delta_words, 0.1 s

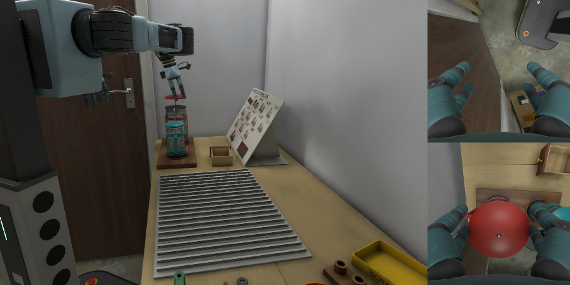R -161 187 1257, 25 97 3, 17 -1 -99, 88, tips 19 -52 132, 19 52 131, -19 54 131, -19 -54 131. L -517 202 1190, 0 100 0, -17 0 -99, 80, tips 19 48 131, 19 -48 131, -19 -48 131, -19 48 131. Base. Camera 1201, 0 32 95, 100 1 0

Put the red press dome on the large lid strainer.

R down 4 tipaway 0t500500500i500500500m500458497r500543497 L right 0 tipaway 0 open 1t500500500i500500500m500500500r500500500 B500500500
